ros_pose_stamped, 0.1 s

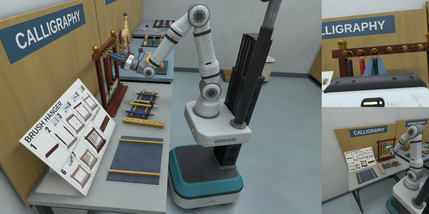R 603 -121 309, 91 -21 34, -23 -97 0, 12. Base. Camera 507 957 687, -14 -82 -56, -99 16 2
pose: {position: {x: 0.6030, y: -0.1206, z: 0.3087}, orientation: {x: 0.569, y: -0.064, z: 0.815, w: 0.095}}
gripper: {position: 0.0118}
base: {forward: 0.0000, left: 0.0000, turn_left: 0.000}

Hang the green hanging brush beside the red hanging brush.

pose: {position: {x: 0.6033, y: -0.1208, z: 0.3078}, orientation: {x: 0.569, y: -0.065, z: 0.815, w: 0.095}}
gripper: {position: 0.0258}
base: {forward: 0.0001, left: 0.0000, turn_left: 0.000}
